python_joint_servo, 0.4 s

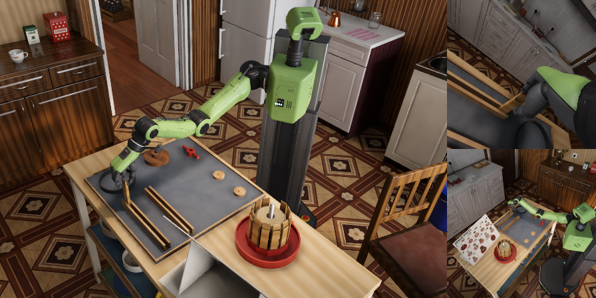R joints 64 23 53 -80 10, 713 -435 133, 0 -8 -100, 88 -48 4, 15, tips 15 25 125, 16 67 126, 6 44 74, -10 40 66. Torso joints 605. Base. Camera 1610 247 1093, -76 -26 -59, -35 94 3
arm.servo_j([1.114, 0.409, 0.922, -1.404, 0.170])
arm.gripper.move(0.015)
arm.move_thumb(0.015, 0.025, 0.125)
arm.move_index(0.016, 0.067, 0.126)
arm.move_middle(0.006, 0.044, 0.074)
arm.move_ring(-0.010, 0.040, 0.066)
torso.move(0.605)
base.move(0.000, 0.000, 0.000)

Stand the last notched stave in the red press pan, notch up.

arm.servo_j([1.106, 0.409, 0.918, -1.393, 0.173])
arm.gripper.move(0.007)
arm.move_thumb(0.015, 0.032, 0.125)
arm.move_index(0.016, 0.062, 0.126)
arm.move_ring(-0.010, 0.040, 0.065)
